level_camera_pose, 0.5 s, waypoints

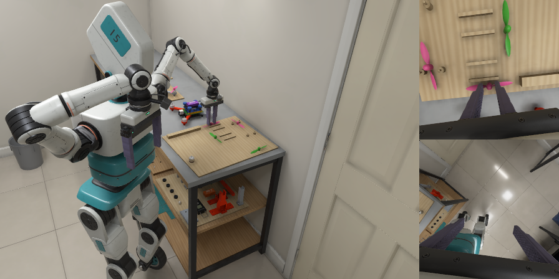R -187 617 864, 0 100 0, -46 0 -89, 128. L 43 989 1727, 0 100 0, -83 0 -56, 30. Base. Camera 1020, 2 54 84, 100 -3 0
R453654466500600500454500411128 L511747682500600500417500444030 B500500500

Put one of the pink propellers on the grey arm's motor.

L511748682500600500417500444000
